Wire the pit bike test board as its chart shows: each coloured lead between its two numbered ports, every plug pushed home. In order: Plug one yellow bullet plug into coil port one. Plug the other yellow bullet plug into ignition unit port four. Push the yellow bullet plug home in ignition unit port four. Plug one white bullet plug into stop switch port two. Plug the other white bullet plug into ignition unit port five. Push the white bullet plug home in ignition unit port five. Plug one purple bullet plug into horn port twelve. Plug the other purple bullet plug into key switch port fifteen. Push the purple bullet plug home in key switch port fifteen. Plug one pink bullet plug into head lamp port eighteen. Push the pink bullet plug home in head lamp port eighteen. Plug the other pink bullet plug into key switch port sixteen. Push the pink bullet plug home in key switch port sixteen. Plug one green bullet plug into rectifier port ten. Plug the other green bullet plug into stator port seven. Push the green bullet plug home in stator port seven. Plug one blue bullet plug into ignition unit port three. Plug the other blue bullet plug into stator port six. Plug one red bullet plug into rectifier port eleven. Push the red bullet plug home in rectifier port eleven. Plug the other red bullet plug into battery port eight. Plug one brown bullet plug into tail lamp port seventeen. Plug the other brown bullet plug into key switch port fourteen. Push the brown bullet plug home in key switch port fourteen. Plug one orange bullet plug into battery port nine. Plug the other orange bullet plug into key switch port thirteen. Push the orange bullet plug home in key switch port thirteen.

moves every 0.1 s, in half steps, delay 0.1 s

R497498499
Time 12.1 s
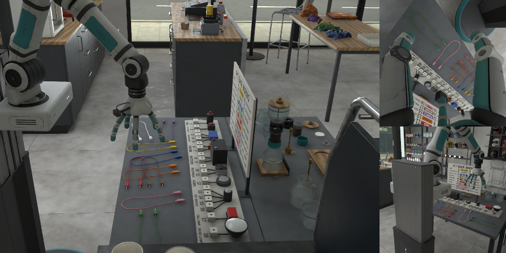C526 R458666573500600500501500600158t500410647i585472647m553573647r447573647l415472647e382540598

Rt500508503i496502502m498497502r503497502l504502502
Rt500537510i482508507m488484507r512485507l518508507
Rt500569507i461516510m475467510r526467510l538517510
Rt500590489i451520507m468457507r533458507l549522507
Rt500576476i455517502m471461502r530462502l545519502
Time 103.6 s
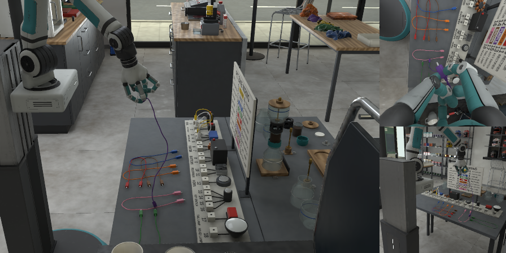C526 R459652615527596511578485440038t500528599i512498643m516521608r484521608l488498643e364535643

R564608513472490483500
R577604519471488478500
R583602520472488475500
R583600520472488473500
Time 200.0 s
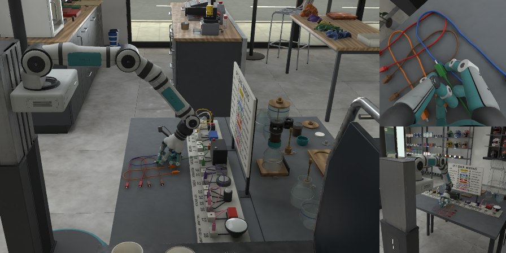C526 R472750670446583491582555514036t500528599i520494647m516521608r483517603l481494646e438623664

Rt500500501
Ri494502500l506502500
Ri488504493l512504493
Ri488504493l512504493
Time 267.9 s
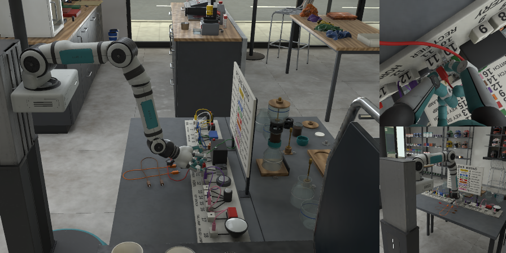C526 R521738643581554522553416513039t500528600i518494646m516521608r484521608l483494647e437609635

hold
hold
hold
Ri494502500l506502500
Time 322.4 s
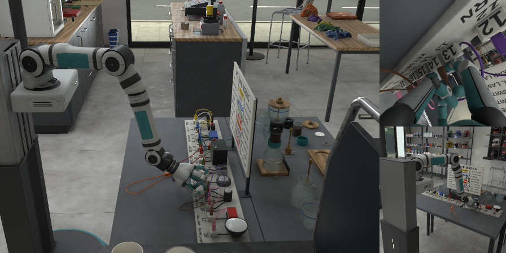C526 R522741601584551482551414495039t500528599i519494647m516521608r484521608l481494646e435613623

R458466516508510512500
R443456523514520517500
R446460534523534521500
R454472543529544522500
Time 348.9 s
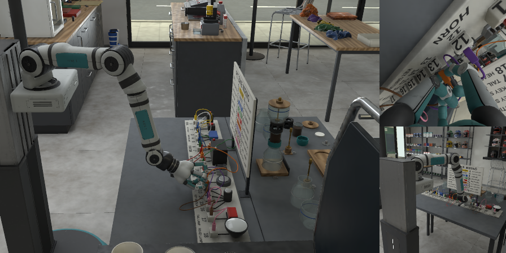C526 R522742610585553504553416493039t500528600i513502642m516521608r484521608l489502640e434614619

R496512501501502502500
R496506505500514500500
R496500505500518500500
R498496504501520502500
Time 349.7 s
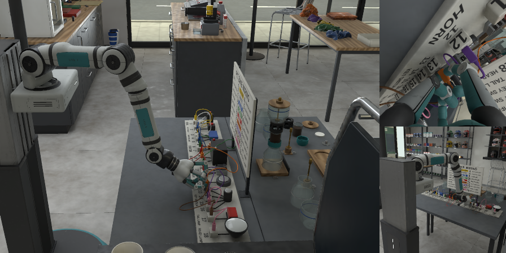C526 R522741610584553492552416485039t500528599i512499643m516521608r484521608l489501641e436612625

Ri506498500l494498500
Rl495497500
Ri505497500l495497500
Ri505497500l494497500
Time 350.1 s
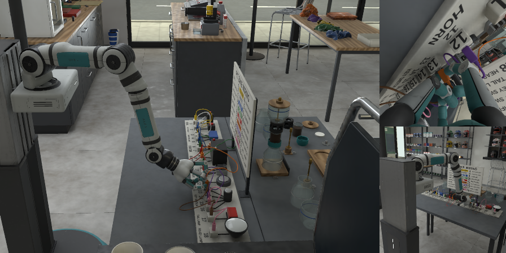C526 R522741610584553492552416485039t500528600i516498642m516521608r484521608l486499641e436612625

Ri503497502l495497503
Ri500498502l500498502
Ri496500501l504499501
Ri496500501l504500501
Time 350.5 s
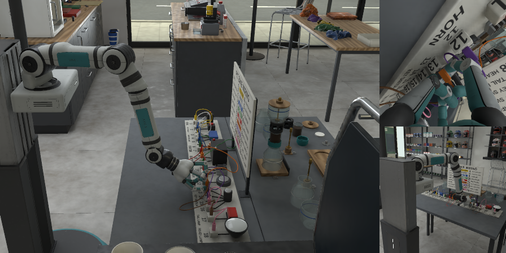C526 R522741610584553492552416485039t500528599i519495644m516521608r484521608l481495643e436612625

Ri498500502
Ri500499502l501499502
Rl499499502
Rl498499502
R498494501
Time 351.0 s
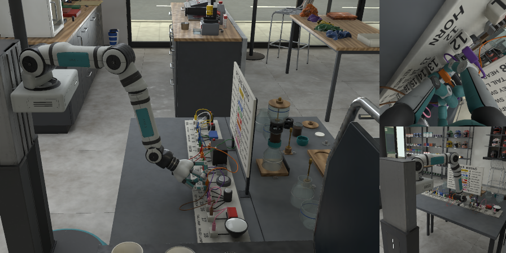C526 R522741610584553492552416485039t500528600i517494646m516521608r484521608l484495645e436612625

R503474501498500501500l498499502
R504456499l499499501
R502464499
Rl501500500
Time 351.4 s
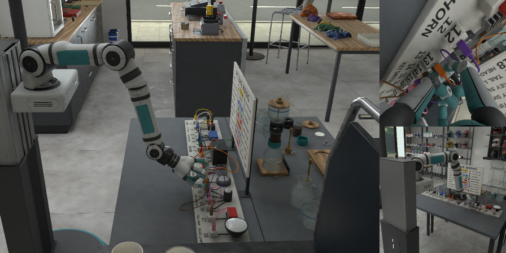C526 R522735610584554492552416486039t500528599i517494646m516521608r484521608l482494647e435606625

hold
hold
hold
Ri494502500l506502500
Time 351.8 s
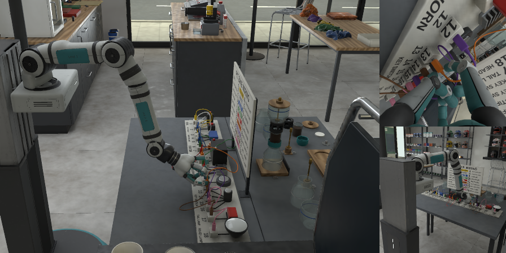C526 R523735610584554492552416486038t500528600i517494646m516521608r484521608l482494647e435606625

Ri488504493l512504493
Ri488504493l512504493
Ri488504493l512504493
Ri488503492l512502492
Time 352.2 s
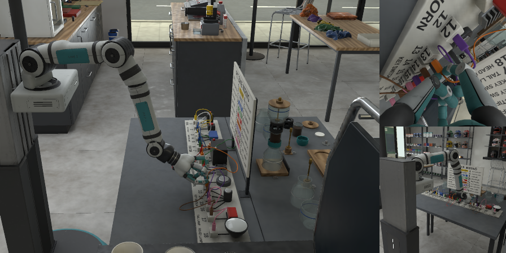C526 R523735610584554492552416486039t500528599i510498643m516521608r484521608l489498643e435606625

Ri488502492
Rl512501492
hold
hold
R498504501
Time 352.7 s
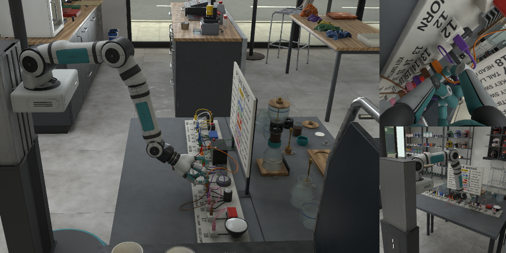C526 R522735610584554492552416486038t500528600i510498643m516521608r484521608l489499643e435606625

R497510502500502500500
R495516503500512500500
R495518503500522500500
R495518503501520502500
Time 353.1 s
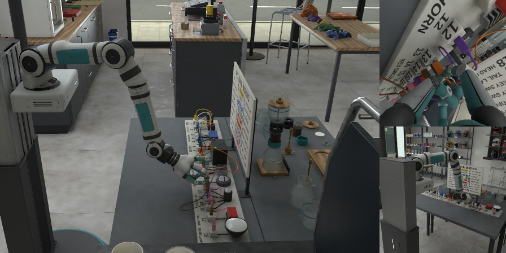C526 R522736610584553489551416484039t500528599i510502642m516521608r484521608l490503642e435607627

R494520502
R494518499499484503500l511494495
R492518496499464503500i488494494l511492496
R491518494501462502500l510491496
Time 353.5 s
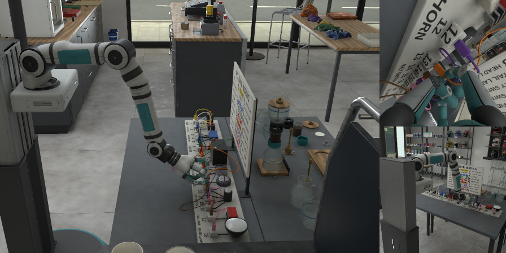C526 R523738611584553486550415483038t500528600i511506641m516521608r484521608l490507641e436609628

R492518496502472503500i488492495
R494518502501498504500l509491497
R496514505499522503500
R494514506501520502500
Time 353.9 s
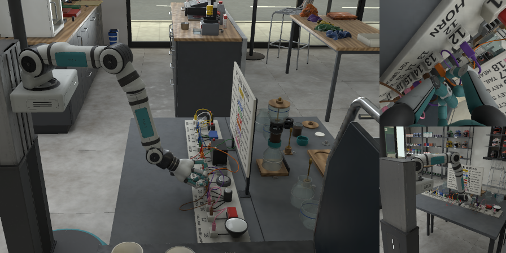C526 R522739610585553500553416491039t500528599i512506641m516521608r484521608l490505641e435610622

hold
R496512501499502503500
hold
hold
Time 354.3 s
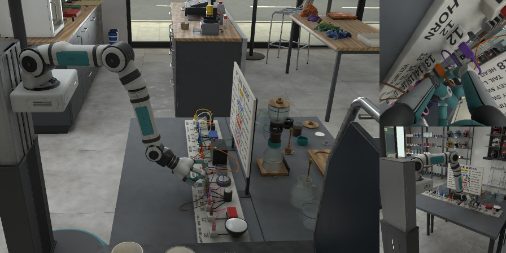C526 R522739610585553492551415486039t500528600i511506641m516521608r484521608l490506641e435610625

Ri502497500l497497500
Ri506498500l494498500
hold
Ri505495500l495497500
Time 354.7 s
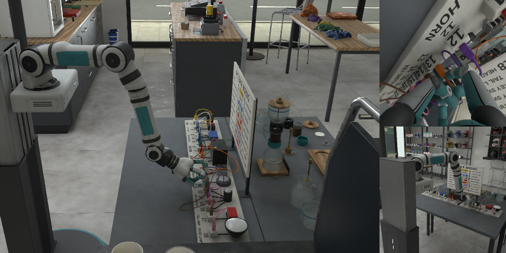C526 R522740611584554492552416486039t500528599i514507640m516521608r484521608l486505641e436611625

Ri504494500l495496500
Ri506492504l494493504
Ri502493504l498493504
Ri498495502l501495502
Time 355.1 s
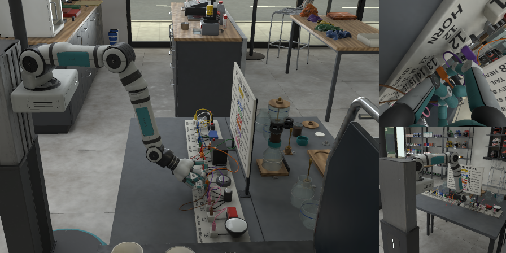C526 R522740611584554492552416486039t500528599i519500641m516521608r484521608l481500641e436611625

Ri498497502l502497502
Ri499498502l501498502
Rl500499502
Ri501499502
hold
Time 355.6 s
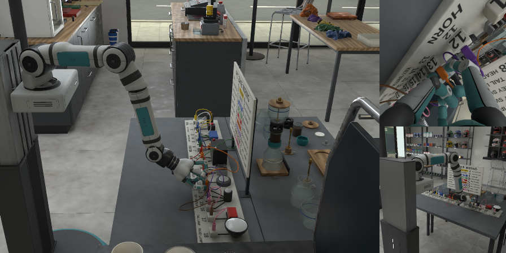C526 R522740611584554492552416486039t500528599i519494645m516521608r484521608l481494646e436611625

R488490501501500502500
R475478502502500503500
R453458502504498509500
R436440501508496516500
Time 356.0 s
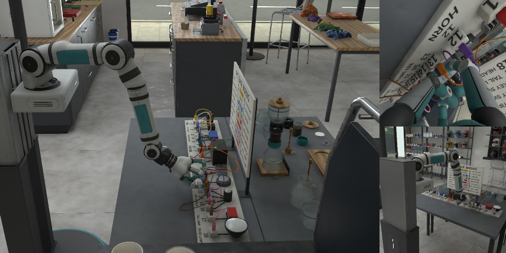C526 R518738611583556492554417485039t500528599i520494647m516521608r484521608l481494646e435608625

R427426498513490523500
R423422493512484528500
R427422491507482529500
R431424490501482531500
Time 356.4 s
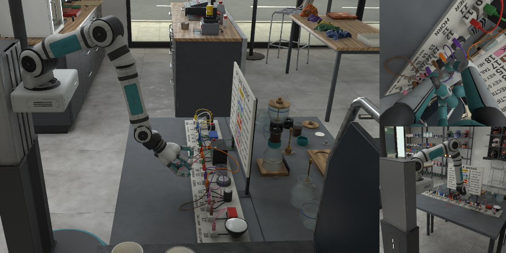C526 R500720610570571505571431486039t500528599i520494647m516521608r484521608l481494646e423580620

R432424492494482530500
R433426494487482528500
R439434495486486522500
R452446496487492516500
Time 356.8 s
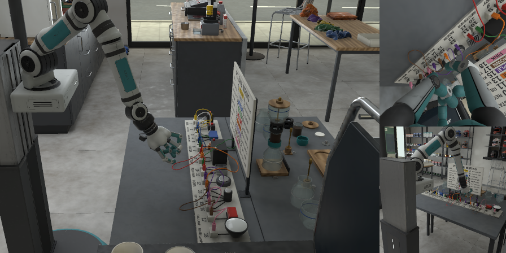C526 R487707609556583507583444498039t500528599i520494647m516521608r484521608l481494646e413565622

R467464498491494511500
R480480499494496506500
R487490499
hold
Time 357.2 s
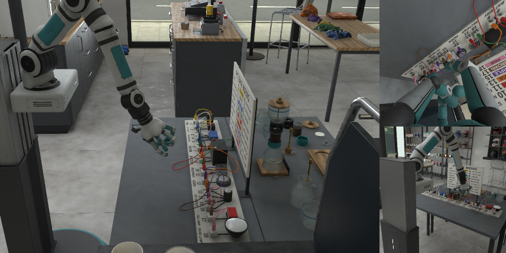C526 R481700608550587503587450505038t500528600i520494647m516521608r484521608l481494646e405556625

hold
hold
hold
hold
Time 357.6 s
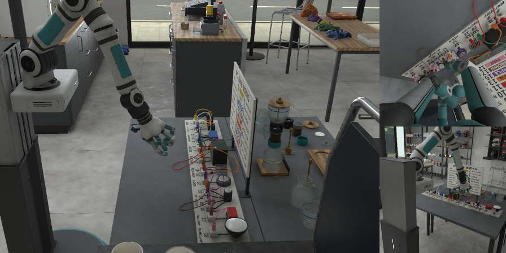C526 R481700608550587503587450505039t500528599i520494647m516521608r484521608l481494646e405556625

hold
hold
hold
hold
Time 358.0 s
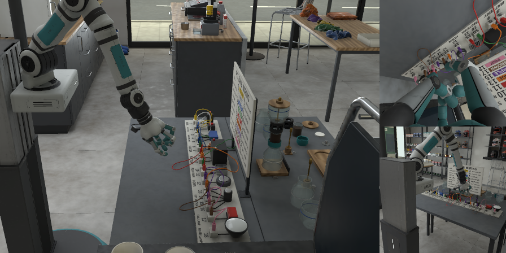C526 R481700608550587503587450505038t500528600i520494647m516521608r484521608l481494646e405556625

done
